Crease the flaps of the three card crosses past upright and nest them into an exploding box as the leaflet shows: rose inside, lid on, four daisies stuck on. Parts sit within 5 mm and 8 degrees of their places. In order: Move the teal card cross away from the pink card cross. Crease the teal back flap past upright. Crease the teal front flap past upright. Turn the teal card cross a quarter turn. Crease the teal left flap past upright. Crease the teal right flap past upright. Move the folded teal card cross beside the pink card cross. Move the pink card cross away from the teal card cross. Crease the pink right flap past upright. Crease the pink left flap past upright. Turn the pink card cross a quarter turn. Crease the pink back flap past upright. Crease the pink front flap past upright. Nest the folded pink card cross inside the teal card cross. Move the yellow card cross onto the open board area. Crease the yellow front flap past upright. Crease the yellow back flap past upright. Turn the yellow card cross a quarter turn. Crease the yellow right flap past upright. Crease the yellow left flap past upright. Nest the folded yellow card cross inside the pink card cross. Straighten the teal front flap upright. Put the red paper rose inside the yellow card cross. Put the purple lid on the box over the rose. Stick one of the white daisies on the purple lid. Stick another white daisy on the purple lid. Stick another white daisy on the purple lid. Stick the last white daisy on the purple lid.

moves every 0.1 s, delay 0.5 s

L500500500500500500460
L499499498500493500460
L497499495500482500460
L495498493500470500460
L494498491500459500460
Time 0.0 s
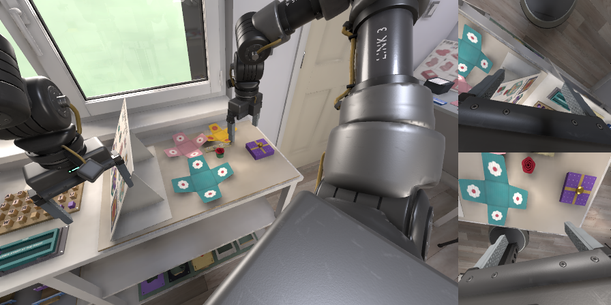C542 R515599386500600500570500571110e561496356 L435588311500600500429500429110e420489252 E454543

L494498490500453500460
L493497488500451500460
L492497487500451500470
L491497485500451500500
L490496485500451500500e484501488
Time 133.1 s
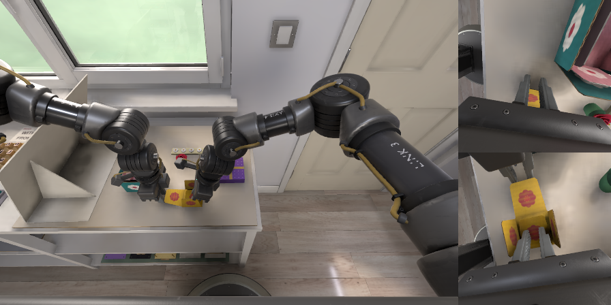C549 R472648329459591500500500600017e557560334 L447648329500600500499500600018e396545327 E500550

L521493501500500481500
L520496501500500482500
L517496501501500488500e488508492
L515494500
L515493500500500499500
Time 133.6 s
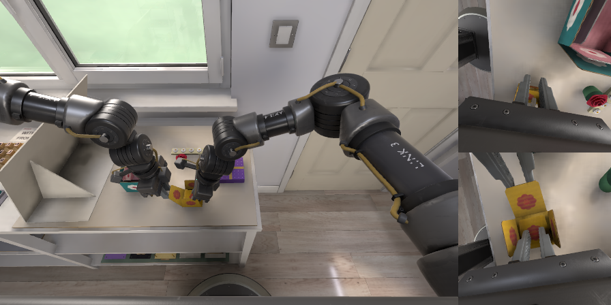C549 R472648329459591500500500600017e557560334 L455640329521598500499500600018e385544321 E500550

L513493501
L507496501
R501501500 L502498500
R505497500
R510493500
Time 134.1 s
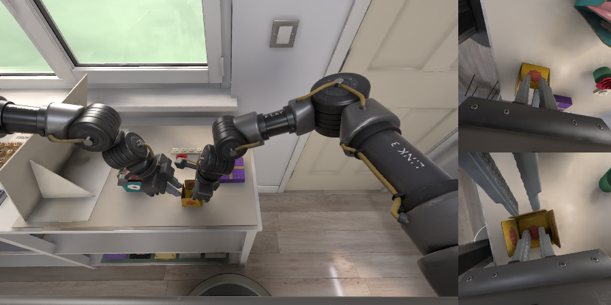C549 R473648329460591500500500600017e557560334 L463637329540592500500500600018e381548318 E500550

R515489501 L501501500
R518488500 L503501500
R520488500500500499500 L507503500
R520488500500500498500e515485501 L511504500
R515483501500500495500e503478500 L511506500
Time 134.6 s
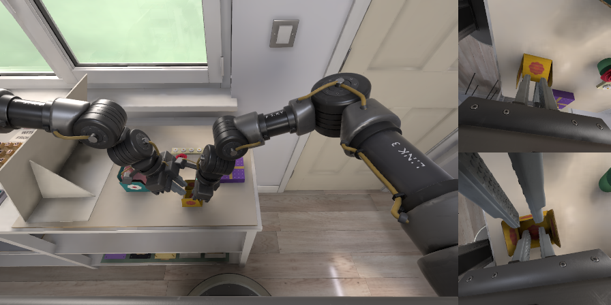C549 R474647329459591500500500600018e560559334 L467635329541591500499500600018e383546319 E500550

R506478500500500492500e488470499 L510508500
R492479499500500491500 L508511500
R483485498499500492500 L505515499
R486496499499500495500 L499518500
R495505501 L495520500
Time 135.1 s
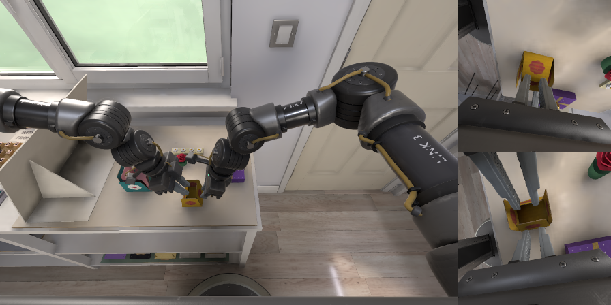C549 R482642329461592500500500600018e567554335 L469636329541591500499500600018e385547321 E500550

R503506501 L496517500
R505503500 L498511500
R504501500 L499505500
R501500500
R500496500
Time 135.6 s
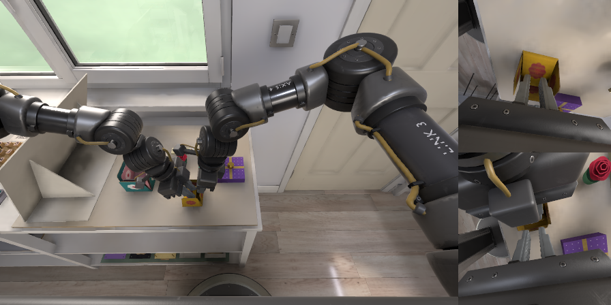C549 R480633329472596500500500600018e556543334 L473643329541591500500500600018e389552323 E500550

R500491500
R500488500
R500487500
R499491500
L500502500
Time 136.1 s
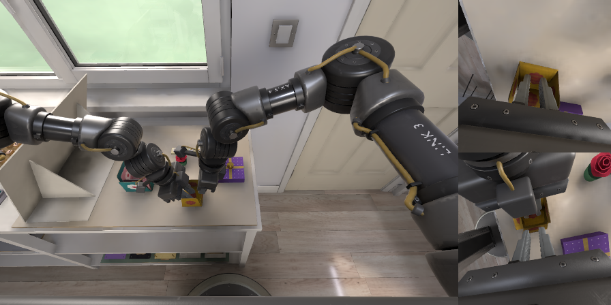C549 R481635329473596500500500600018e556544334 L471648329541591500500500600018e388556323 E500550

hold
L499501500
L495498500
L489494500e492492495
R500500500 L485489499e487488492
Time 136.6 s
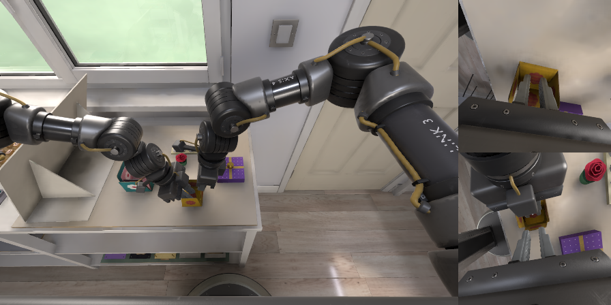C549 R481629329473596500500500600018e557540334 L471648329541591500499500600018e388556323 E500550

L482487499e485488489
L480488499500500503500e487487491
L480488500500500505500e492484494
L486483500500500506500
L493477500500500505500
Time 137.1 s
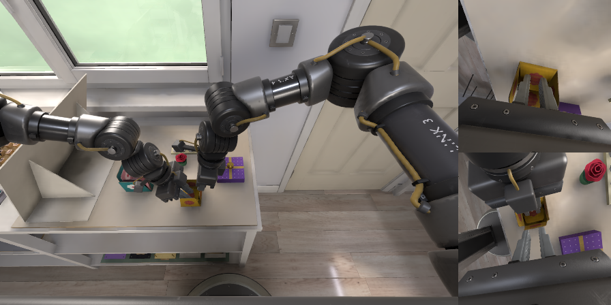C549 R481629329473596499500500600018e557540333 L469647329541591500499500600018e386555321 E500550

L499476500
L500478500
L500488499499500501500
L500495500
hold
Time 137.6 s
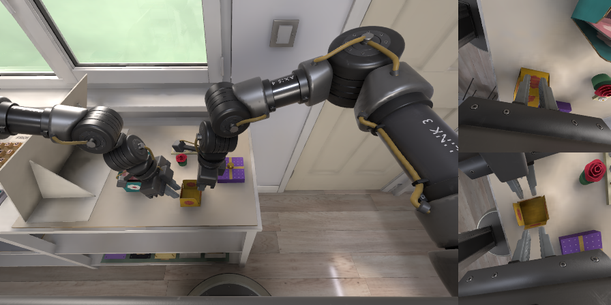C549 R481630329473596500500500600018e557541333 L460640329536593501499500600018e381547318 E500550

hold
R512496507 L506500505500499505500
R524491514 L513499510500499511500
R536487521 L520497515500499516500
R542486524500501500500e540486498 L523496517500499519500e570477528
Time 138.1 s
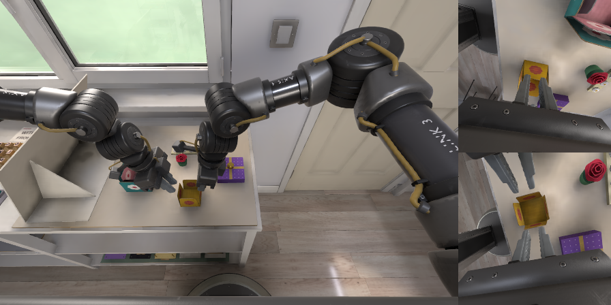C549 R481630329473596500500500600018e557541333 L459631329533594500499500600018e381541317 E500550

R538486522 L519496515500499517500e566479520
R527489516 L513497511500499513500e551486512
R513494508 L506499506500499507500e528494506
R503498503 Le510498502
hold
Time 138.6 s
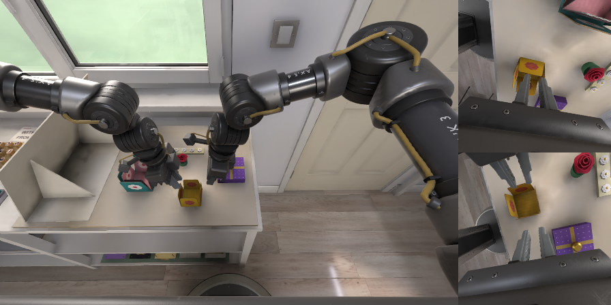C549 R492626335473596500500500600018e571537333 L465631333516599500498500600018e403533328 E500550

hold
L501508500500501500512
L501516499500502501500
L500520499
L500516500500501500500
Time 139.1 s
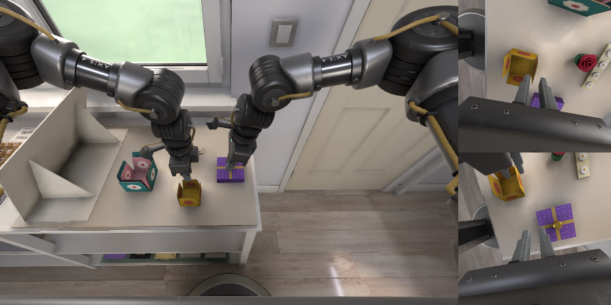C549 R502622341473596500501500600018e578534332 L470629337500600500496500600018e417529331 E500550

L500510499
L500503500
hold
hold
hold
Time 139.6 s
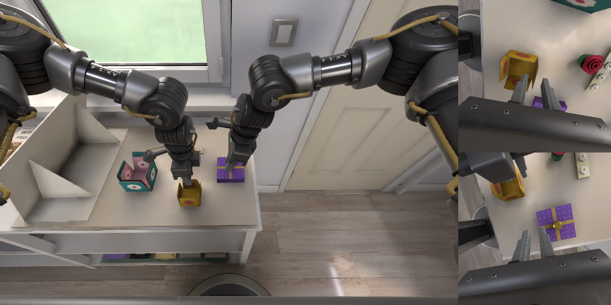C549 R502622341473596500501500600018e578534332 L470635337500600500498500600030e418533332 E500550

hold
L500500500500500500470
hold
hold
hold
hold
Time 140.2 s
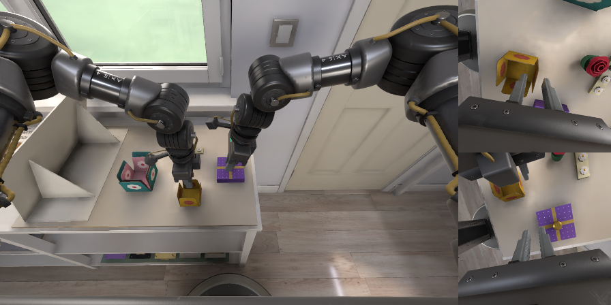C549 R502622341473596500501500600018e578534332 L470637337500600500499500600030e419535333 E500550

hold
hold
hold
R493500497 L499493500
R480500493 L499481500
